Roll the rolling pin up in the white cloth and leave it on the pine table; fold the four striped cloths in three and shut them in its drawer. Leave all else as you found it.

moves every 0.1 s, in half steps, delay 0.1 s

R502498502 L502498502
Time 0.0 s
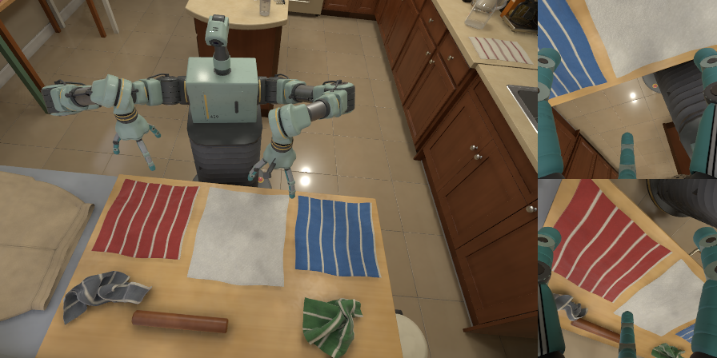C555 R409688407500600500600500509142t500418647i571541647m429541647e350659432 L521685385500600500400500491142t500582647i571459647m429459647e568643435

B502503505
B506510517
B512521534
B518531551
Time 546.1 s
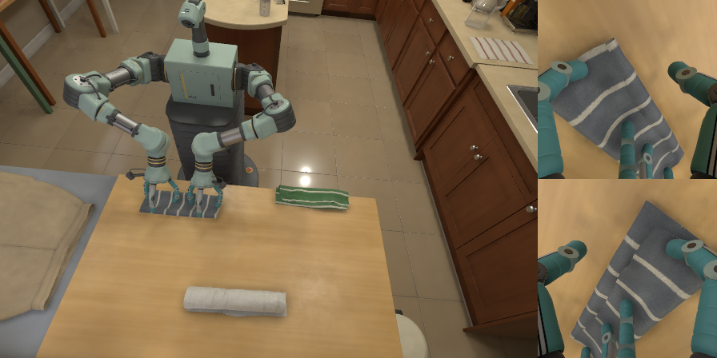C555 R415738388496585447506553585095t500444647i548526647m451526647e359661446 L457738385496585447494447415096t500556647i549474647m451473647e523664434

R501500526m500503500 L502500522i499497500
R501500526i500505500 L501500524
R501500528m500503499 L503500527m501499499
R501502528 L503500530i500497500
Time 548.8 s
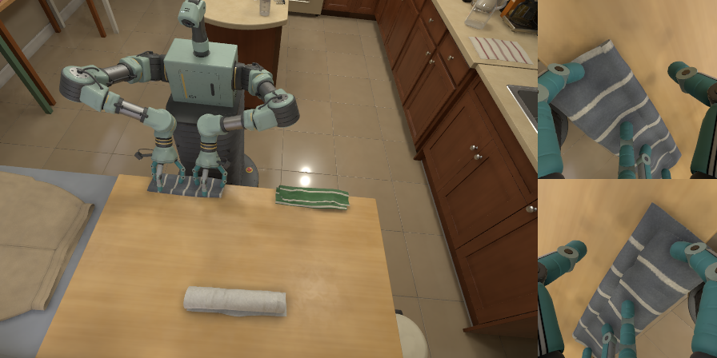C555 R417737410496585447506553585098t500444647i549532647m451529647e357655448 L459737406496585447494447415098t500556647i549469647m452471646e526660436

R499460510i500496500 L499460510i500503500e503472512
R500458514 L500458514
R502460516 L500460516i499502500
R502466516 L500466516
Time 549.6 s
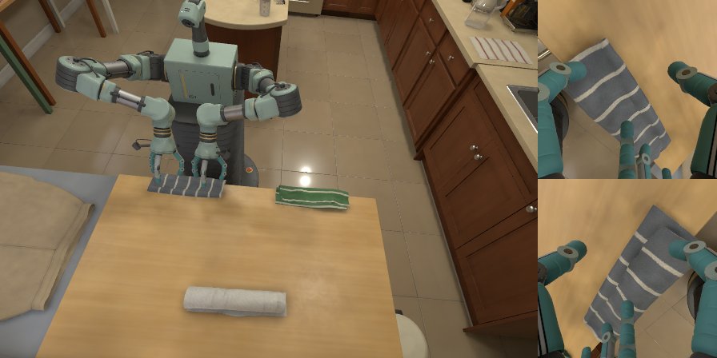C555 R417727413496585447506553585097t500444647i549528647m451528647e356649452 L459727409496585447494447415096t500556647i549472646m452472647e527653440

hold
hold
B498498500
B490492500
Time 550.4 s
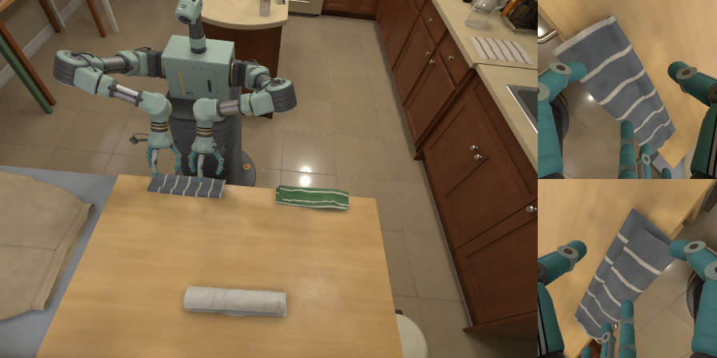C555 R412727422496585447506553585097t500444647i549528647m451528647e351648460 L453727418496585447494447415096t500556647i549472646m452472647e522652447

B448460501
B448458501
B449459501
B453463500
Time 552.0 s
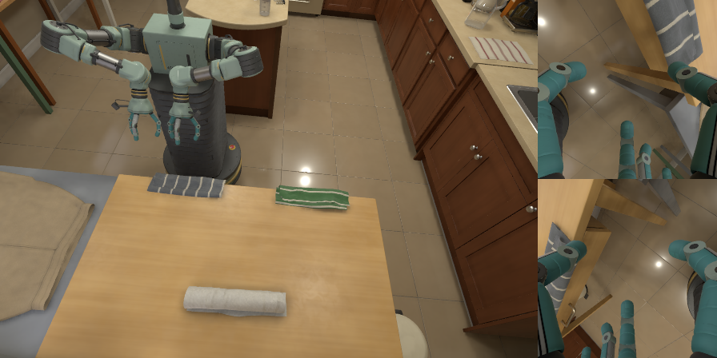C555 R385727462496585447506553585097t500444647i549528647m451528647e324648501 L426727459496585447494447416096t500556647i549472646m452472647e494653490

hold
hold
hold
L518498498t500494500i494504500m505503500
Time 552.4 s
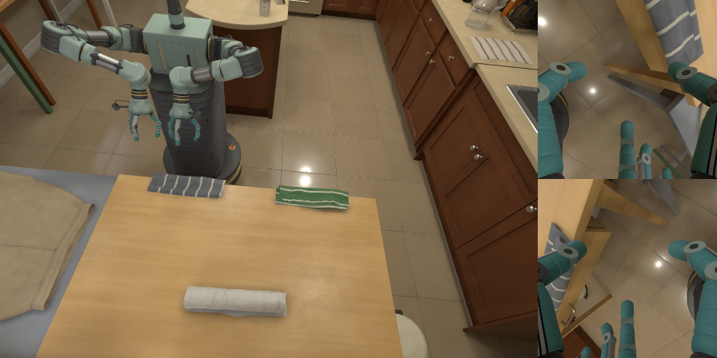C555 R385727462496585447506553585097t500444647i549528647m451528647e324648501 L426727459496585447494447415096t500556647i549472646m452472647e494653490

L541500493498500500500t500489500i490506500m509506500
L574504484i490506500m509506500
L601508479496500500500t500490500i490506500m510506500
L618512475496500500500t500498500i497502500m503502500
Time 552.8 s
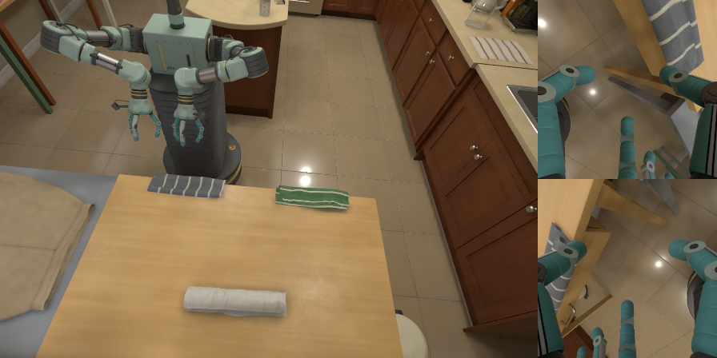C555 R385727462496585447506553585097t500444647i549528647m451528647e324648501 L433728457496584447494446416076t500546647i540477647m460477647e499654491

L622516473496500502500t500489498i486508497m514508497e615536555
L622520473496502502500t500495500i496502500m504502500e608540560
L618522471t500491499i490506498m511506498
L618526469494500499500t500499501i500500501m501501501
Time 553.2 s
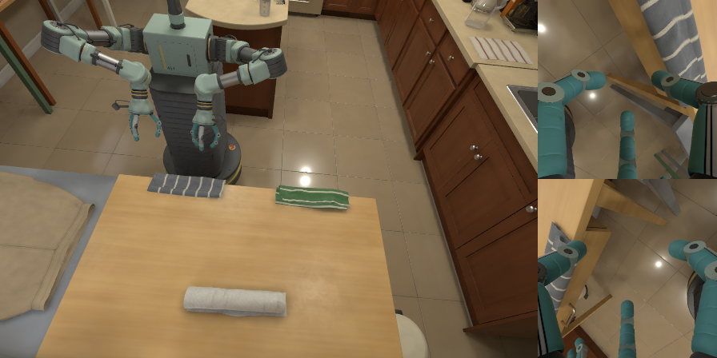C555 R385727462496585447506553585097t500444647i549528647m451528647e324648501 L452730453496583445494445417056t500537646i530482646m469482646e517659500

L616528469494500499500t500496500i497502501m503502500
L620532467494500499500t500496501i498501502m503502501
L623536465494500499500e577554569
L625544462492500499500t500495500i496502500m504502500e567558566
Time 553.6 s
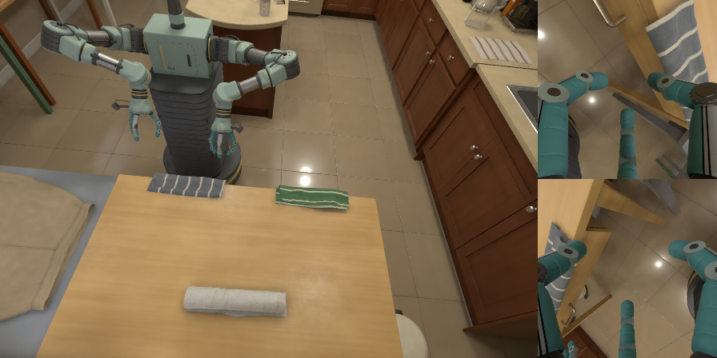C555 R385727462496585447506553585097t500444647i549528647m451528647e324648501 L470735447495582443494442418048t500533647i528484647m473484646e532666510

L625550460492500499500t500494498i492505497m507504498e558566561
L615554461492500499500t500485494i480511491m518510492
L601554463492500501500t500497499i495503499m504502499
L574554468492500501500t500503502i505497502m495497502
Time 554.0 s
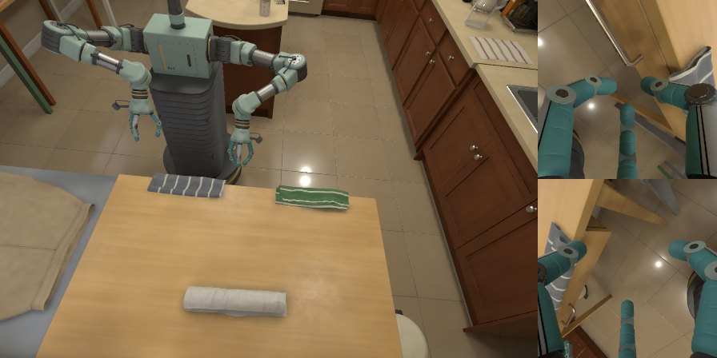C555 R385727462496585447506553585097t500444647i549528647m451528647e324649501 L489743441495580440494440421022t500522643i515491642m484491643e542676521

L551554472
L533552476494500499500
L521550476
R498498502 L512544481496498500500
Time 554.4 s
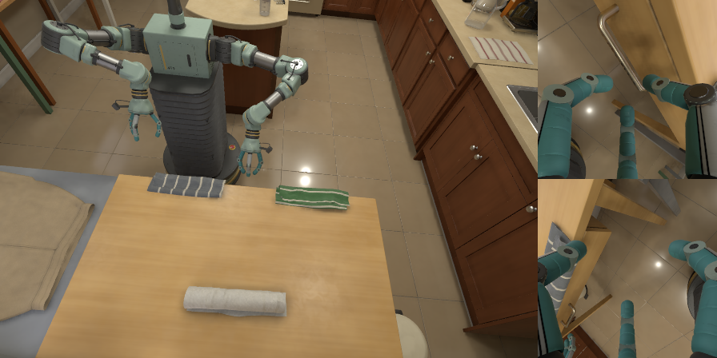C555 R385727462496585447506553585097t500444647i549528647m451528647e323649501 L499753436495577437494437423039t500528647i523486646m476486646e545683524

L506536487
hold
L500510500498500500500
L498500502
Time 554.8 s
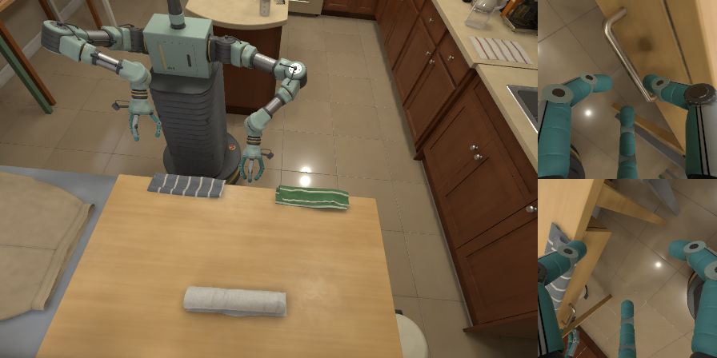C555 R385727462496585447506553585097t500444647i549528647m451528647e323649501 L499758433495577436495436423039t500528647i524486646m476486646e544686522

hold
hold
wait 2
L498502498
L497508492
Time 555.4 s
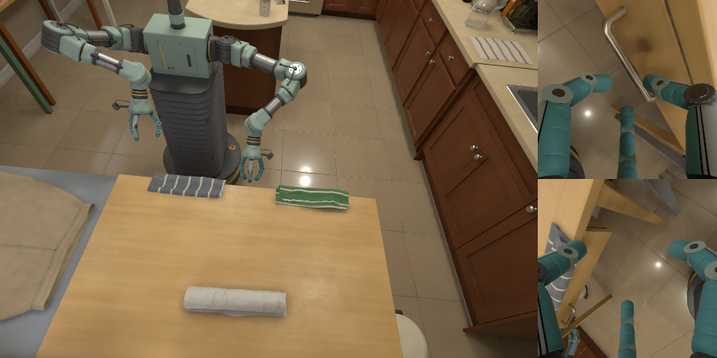C555 R385727462496585447506553585097t500444647i549528647m451528647e323649501 L499758433495577436494436424039t500528647i524486646m476486646e544686522

L498518484
L497526475
L495532471
L495534471e476514463
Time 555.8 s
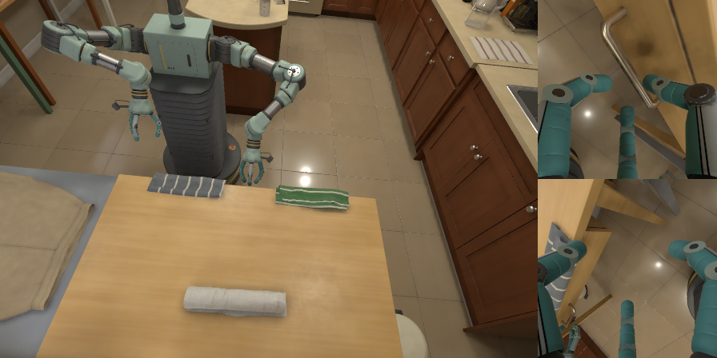C555 R385727462496585447506553585097t500444647i549528647m451528647e323649501 L499762431495577436494436424039t500528647i524486646m476486646e543687520

L495534471e474514463
L497532472e474512465
L497530475
L496522481
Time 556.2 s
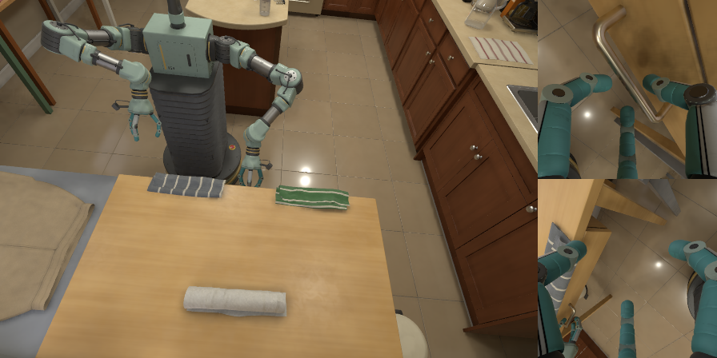C555 R385728462496585447506553585097t500444647i549528647m451528647e323648501 L499768426495577436494436424039t500528647i524486646m476486646e539689515

L497512490
hold
hold
hold
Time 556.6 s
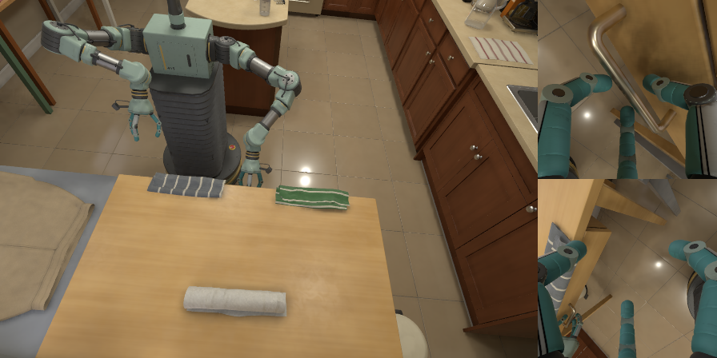C555 R385727462496585447506553585097t500444647i549528647m451528647e323648501 L499770424495577436494436424039t500528647i524486646m476486646e537691512

hold
Lt500498500i499501500m502501500
Lt500494498i494504498m507504498
L498496500t500498500i499501500m502501500
Lt500491497i489506496m511506496
Lt500500501i500500501m499500501
Lt500495499i494504498m507504498
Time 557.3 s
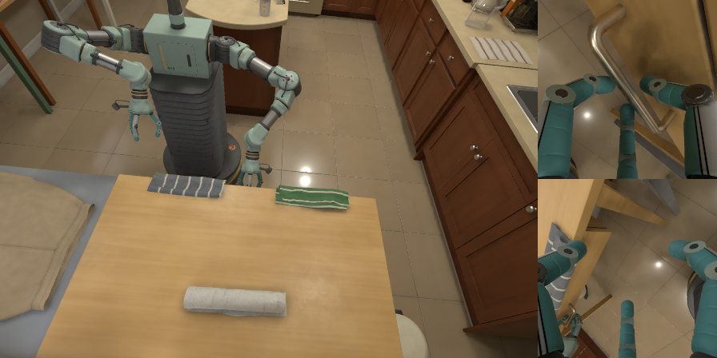C555 R385727462496585447506553585097t500444647i549528647m451528647e323649501 L499770423495577436494436424030t500523646i520489645m481489645e537691512

Lt500501501i502499502m498499502
Lt500497499i497502499m504502499
Lt500500501i501499502m499500502
Lt500498499i497501499m503502499
Lt500489496i487507494m513508493
Lt500499500i498501500m503501499
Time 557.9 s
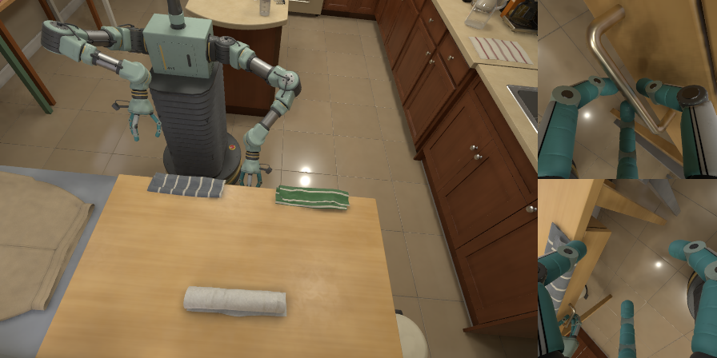C555 R385727462496585447506553585097t500444647i549528647m451528647e323649501 L499770423495577436494436424020t500519645i516491645m485492645e537691512

Lt500494498i491505496m509505496
Lt500495498m506504497
Lt500491496i491506495m509506495
L498494502t500487493i487508491m513509491
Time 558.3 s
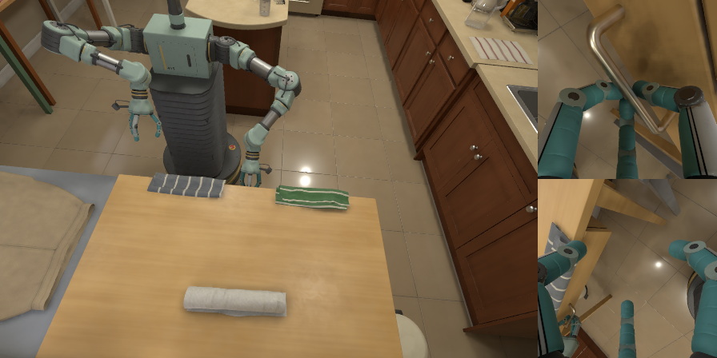C555 R385727462496585447506553585097t500444647i549528647m451528647e323649501 L499770423495577436494436424006t500515644i508495642m493495642e537691512

L498494502t500485492i485509489m515510489
Lt500482490i482511486m518512485
Li482511486m519512485
Lt500482489i481512485m520512484
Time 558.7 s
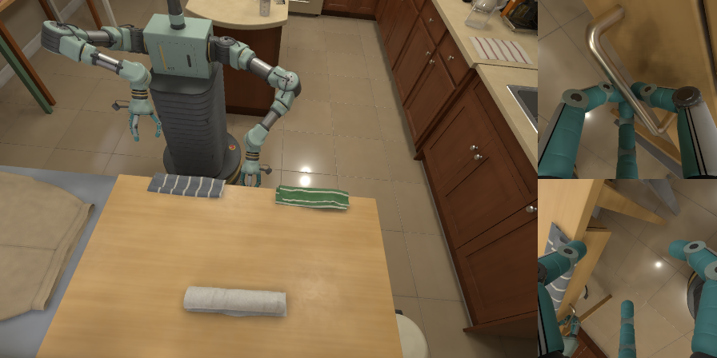C555 R385727461496585447506553585097t500444647i549528647m451528647e323648501 L499771423495577436494436424001t500512643i506496641m495496641e537691512

Lt500482489
L500490504
Lm520512484
hold
L498490504t500482490i481512485
hold
hold
Lt500482489i480512484m521513483
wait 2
L499494506
L499496508t500482489
L498498514
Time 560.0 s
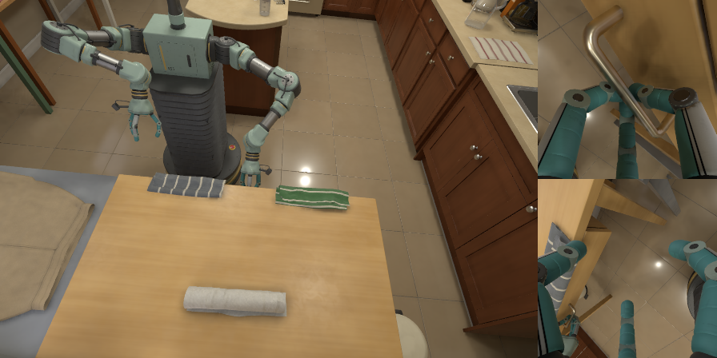C555 R385727461496585447506553585097t500444647i549528647m451528647e323648501 L499771422495577436494436424000t500510643i505497642m495497642e537691511

L500498520500500500500
L501498530
L501498542502500500500
L502498555504500500500i479511484
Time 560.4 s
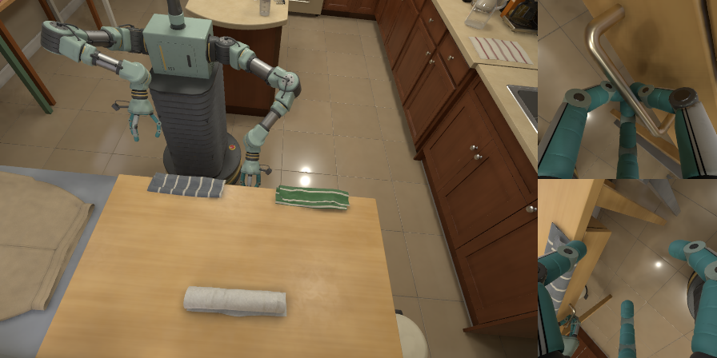C555 R385728461496585447506553585097t500444647i549528647m451528647e323648501 L499771423495576436494436424000t500511644i506498642m495499642e538691513

L503496563t500480488
L503496567506500499500
L504496571508500499500
L504498573510500499500
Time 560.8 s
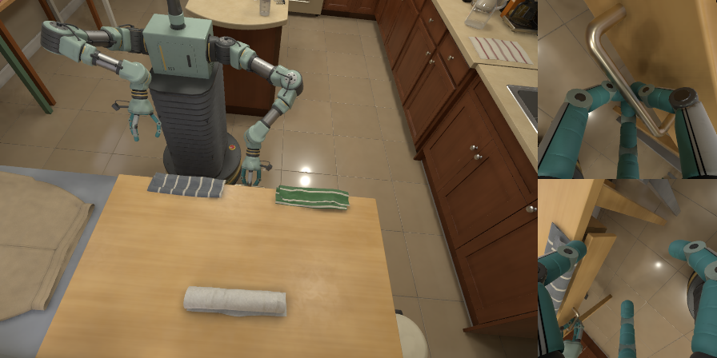C555 R385727461496585447506553585097t500444647i549528647m451528647e323648501 L499771430495577437494437423000t500511645i505499642m495499642e540691516

L503498577512500499500
L505498581512500499500
L505498585512500499500
L504496587512500499500
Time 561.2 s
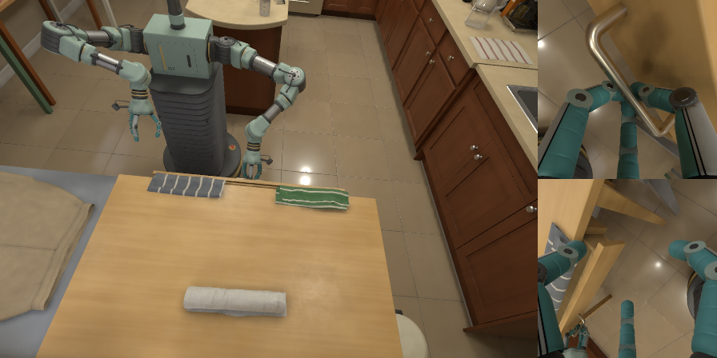C555 R385727461496585447506553585097t500444647i549528647m451528647e323648501 L500771440495581442494441419000t500512645i505499642m495499642e545691523

L504496589512500499500
L504496589512500499500
L504498587512500499500
L505498585512498499500
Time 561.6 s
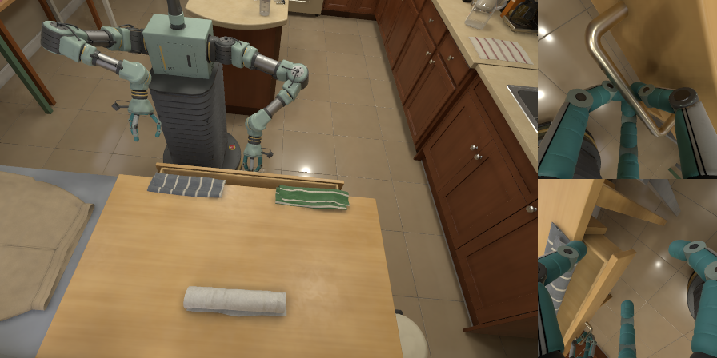C555 R385728461496585447506553585097t500444647i549528647m451528647e323648501 L500771450495584446493445416000t500511645i505499642m495500642e547691528

L505498583512498499500t500479487i479510483m522510482
L503498581510500499500
L503498577508500499500m522510483
L504496575
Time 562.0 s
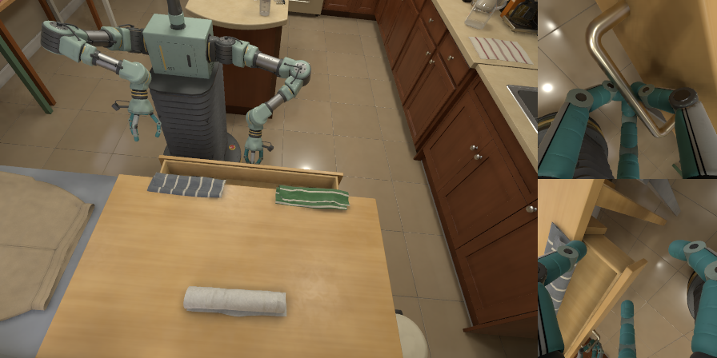C555 R385727461496585447506553585097t500444647i549528647m451528647e323648501 L501771461496587450494450414000t500511645i505500642m495500642e550691535

L504496575
L504498575504498500500
L504498573
L504498571504500500500
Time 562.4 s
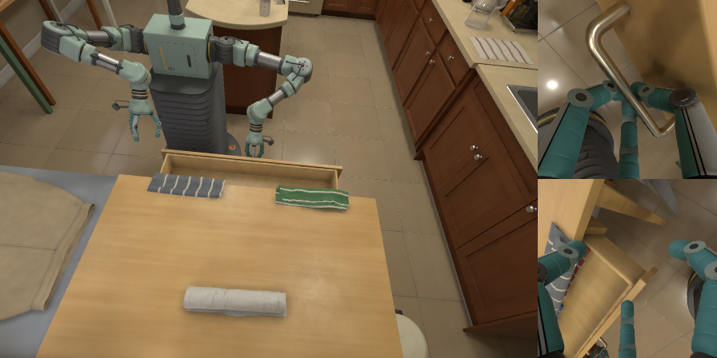C555 R385727461496585447506553585097t500444647i549528647m451528647e323648501 L502771471496588452493452413000t500511645i505500642m495500642e553692544

L504496571504500498500
L504496569
L502498569504500498500
L503498561
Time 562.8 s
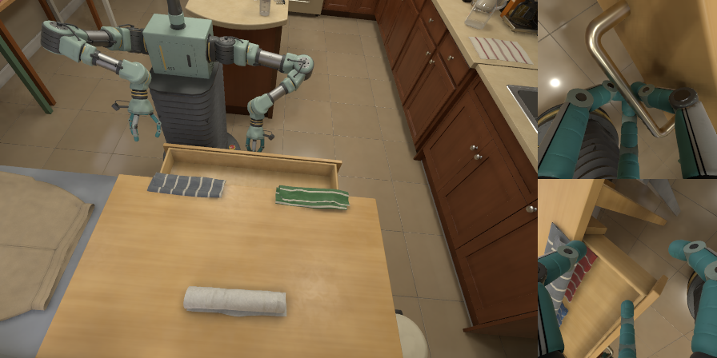C555 R385727461496585447506553585097t500444647i549528647m451528647e323648501 L503771480497588453493453412000t500511645i505500642m495500642e555693551

L502498551504498500500
L502496538
hold
hold
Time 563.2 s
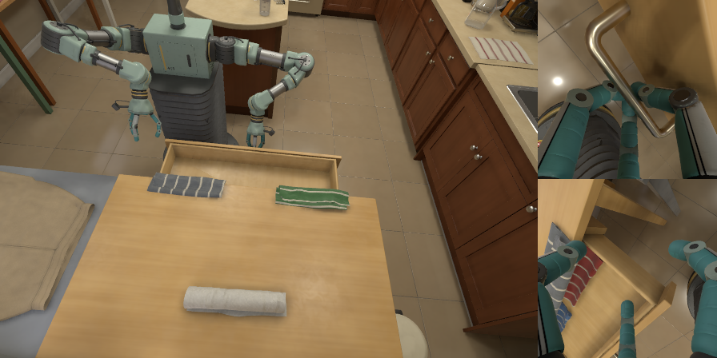C555 R385727462496585447506553585097t500444647i549528647m451528647e323648501 L503771485497589454493454411000t500511645i505500642m495500642e555694555

Lm522510482
hold
hold
B495500500
B483500500
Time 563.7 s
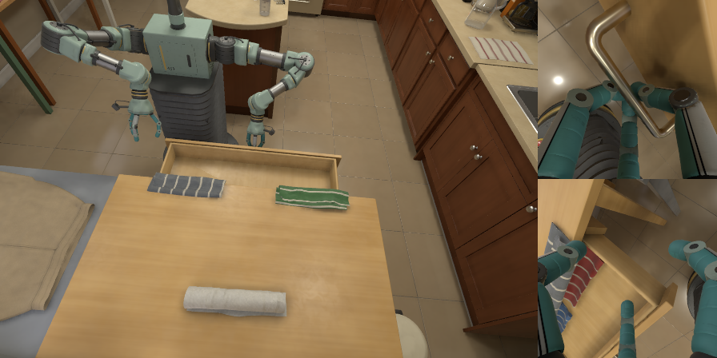C555 R385728461496585447506553585097t500444647i549528647m451528647e323648502 L503771486497589454493454411000t500512645i505500642m495501642e555694556

B469500500
B462500500
B467500500
hold
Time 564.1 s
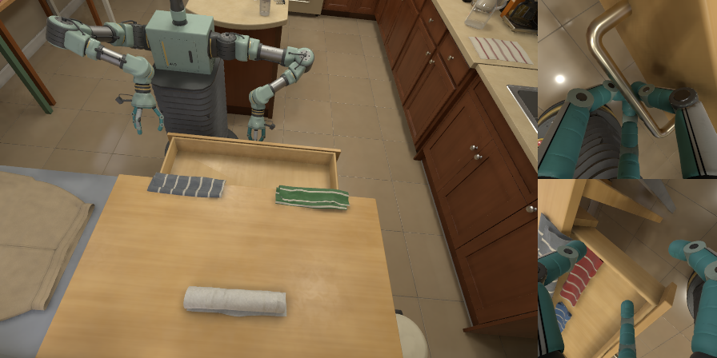C555 R386727476496585447505553584097t500444647i549528647m451528647e324648515 L504771500497589454493454411000t500512645i505500642m495501642e556694569

L498498502t500478487
hold
Li478510483m523510482
hold
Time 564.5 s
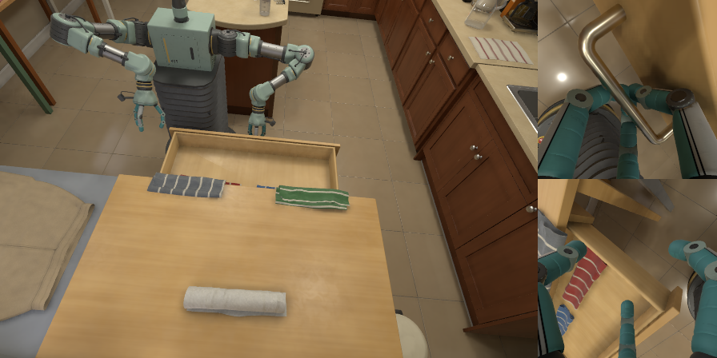C555 R386728475496585448506552585097t500444647i549528647m451528647e324649515 L504772501497590456494456411000t500508644i505498642m495499642e556694569

Lm523512481
hold
hold
hold
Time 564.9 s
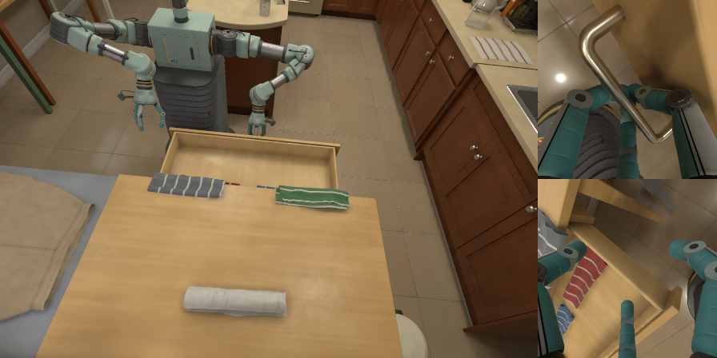C555 R386727476496585447506553585097t500444647i549528647m451528647e324649515 L504772502497589455494455411000t500508644i505498642m495498642e557694570

R498498502 L498496502t500485490i481510486m520510485
Lt500482488i478512482m523512481
L500496504t500484490i481510486m520511485
L500496504t500505503i506495505m493495505
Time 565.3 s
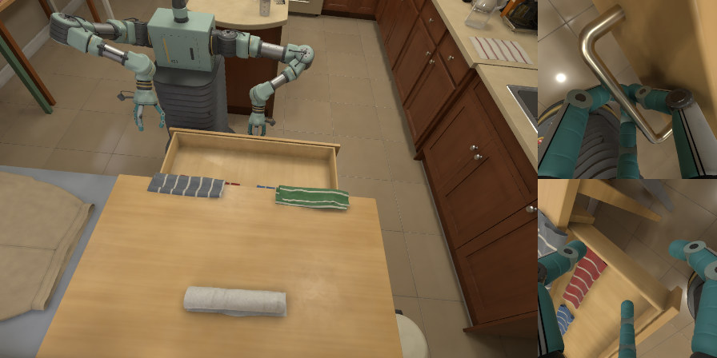C555 R386727476496585447506553585097t500444647i549528647m451528647e324649515 L504772502497589455494455411000t500508644i505498642m495498643e557694570

L499496506t500507502i510493505m489492505
L499496508t500506502i511492505m488492505
Lt500507501i509494502m491494502
L501498508t500506501i503498500m497498500
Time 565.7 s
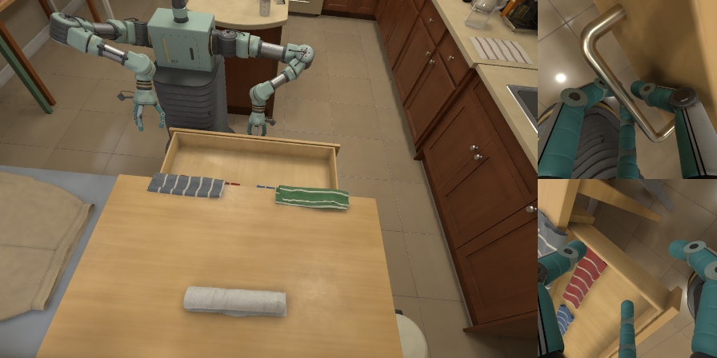C555 R386727476496585447506553585097t500444647i549528647m451528647e324649515 L504772502497589455494454411018t500515646i515491647m484491648e557694571

L501498508t500506500i503499499m498499499
L501496508t500505500
L501496508t500504500i503499500m497499500
Lt500502500i502499500m498499500
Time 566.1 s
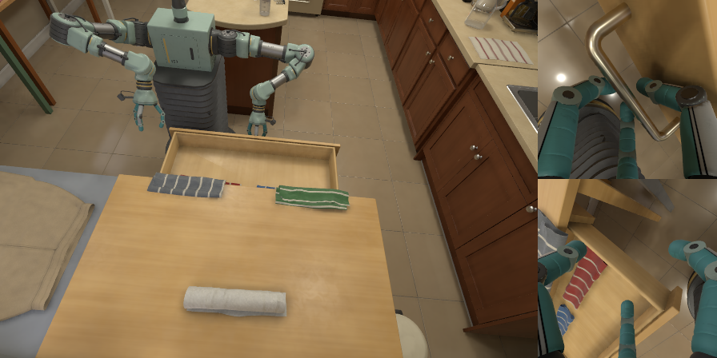C555 R386727476496585447506553585097t500444647i549528647m451528647e324649515 L505772503497589455494455411025t500521647i518490647m482490647e557694572

L499496506
hold
hold
hold
L500494504
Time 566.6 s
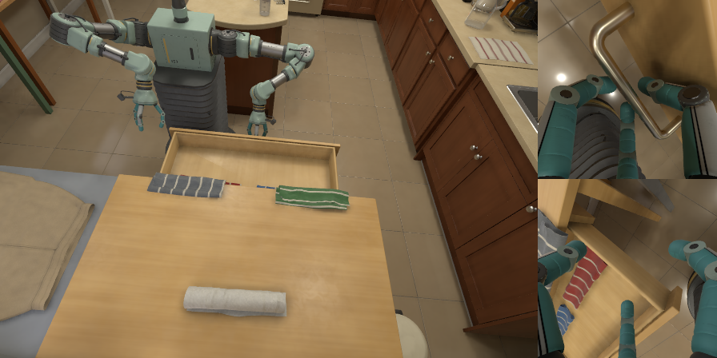C555 R386727476496585447506553585097t500444647i549528647m451528647e324649515 L505772504497589455494455411028t500522647i519489647m481489647e557694573

L499490506
L503482510
L505476513
L511470511
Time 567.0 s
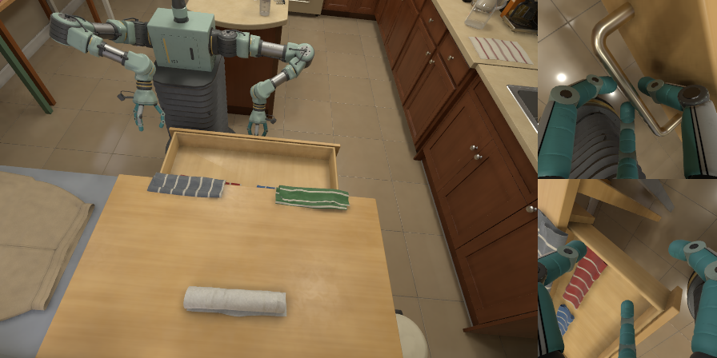C555 R386727476496585447506553585097t500444647i549528647m451528647e324649515 L505770505497589455494455411028t500522647i519489647m481489647e557694575

L513464510502500500500
L517460508
L519454506t500504500i503498500m496498500
L516448504504500498500t500511500i510494500m490494500
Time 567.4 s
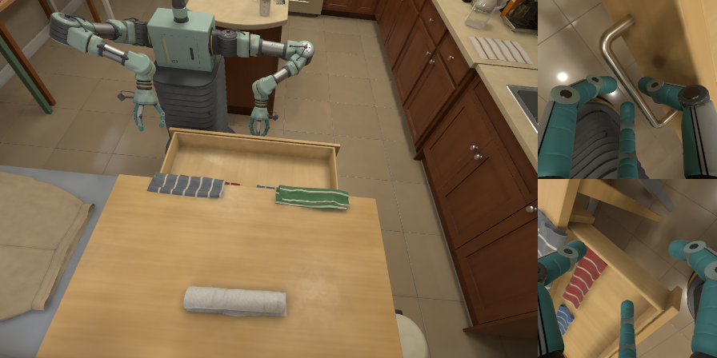C555 R386727476496585447506553585097t500444647i549528647m451528647e324649515 L507765506497589455494455411028t500522647i519489647m481489647e557694579

L510442501
L502432496504500498500i507496500
L495424491504500500500
L492418485504500500500
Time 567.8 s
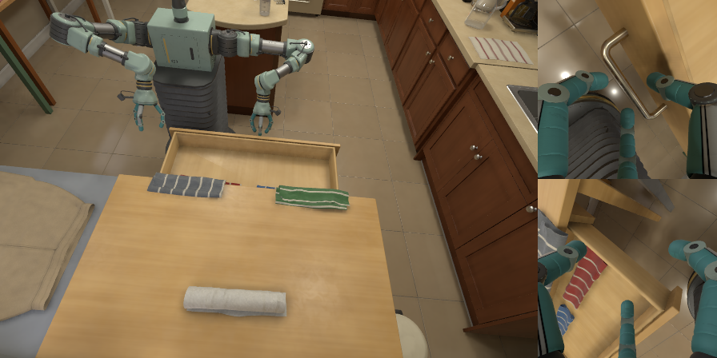C555 R386727476496585447506553585097t500444647i549528647m451528647e324649515 L509756505497590457493457410049t500533647i528484647m472484647e557694583

L488418479504500500500t500504500i503498500m497498500
L487422470500500500500t500512500i510494500m490494500
L486428462494500499500t500520500i517490500m483490500
L484434446490500501500t500519500i517490500m483490500
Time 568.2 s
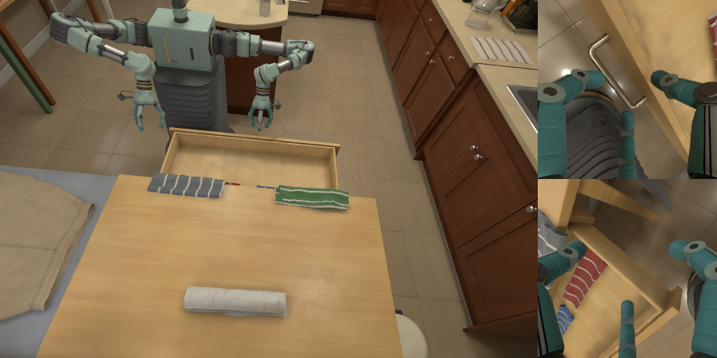C555 R386727476496585447506553585097t500444647i549528647m451528647e324649515 L508744502497591458494458409063t500540647i534481647m466480647e557692579

L482438432486500500500
L478442413486500500500
L475446403486500500500
L474454405486500500500
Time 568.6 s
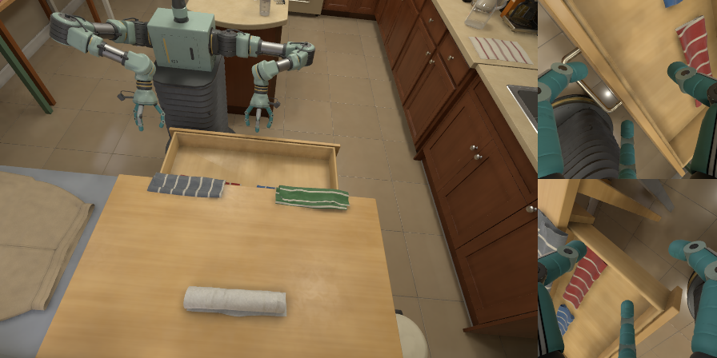C555 R386727476496585447506553585097t500444647i549528647m451528647e324649515 L505735491497588453494452412095t500556647i548472647m452472647e557690570

L479464421488500501500
L485476450
L493486475
hold
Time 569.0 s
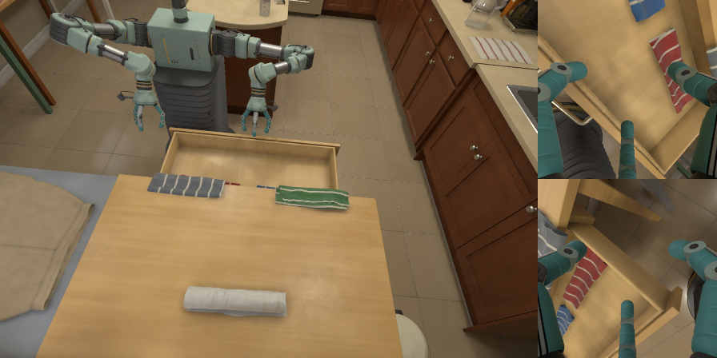C555 R386727476496585447506553585097t500444647i549528647m451528647e324649515 L502730478496585448494448415095t500556647i548472647m452472647e554687559

hold
hold
hold
B501503500
B502513500
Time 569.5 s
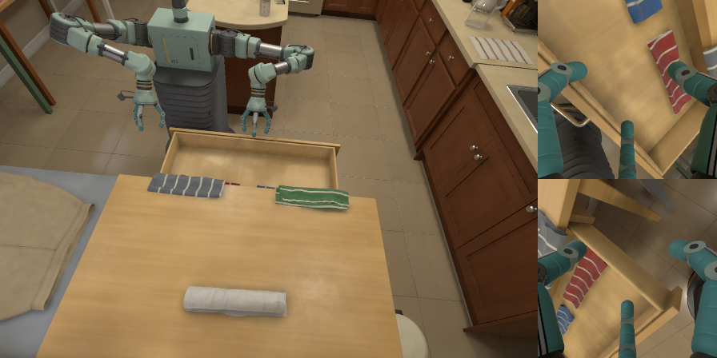C555 R386727476496585447506553585097t500444647i549528647m451528647e325649515 L502730478496585447494447415095t500556647i548472647m452472647e554687558

B503527500
B505541500
B507551500
B508558500
